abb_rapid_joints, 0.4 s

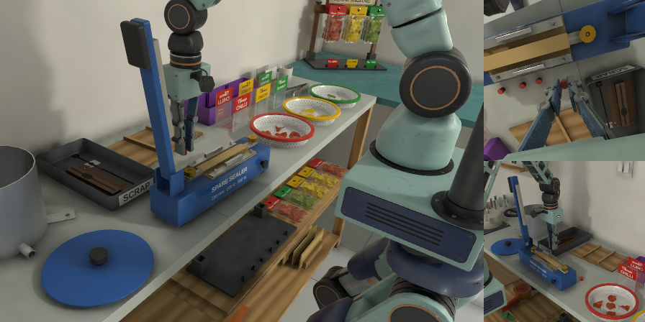R joints -13 30 3 110 -2 40 19, 480 123 889, 1 1 -100, 4 100 1, 14. Torso joints 344. Base. Camera -65 735 1307, 47 -74 -49, -82 -57 7
MoveAbsJ [-12.5,30.1,3.1,109.5,-1.8,39.8,19.1], vmax, fine, tool0;
g_MoveTo 14.1;
Set_torso [343.9];
Set_base [0.0,0.0,0.0];

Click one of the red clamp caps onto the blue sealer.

MoveAbsJ [-15.7,20.6,3.7,121.3,-1.6,37.8,22.9], vmax, fine, tool0;
g_MoveTo 8.0;
Set_base [-0.1,-0.1,0.0];
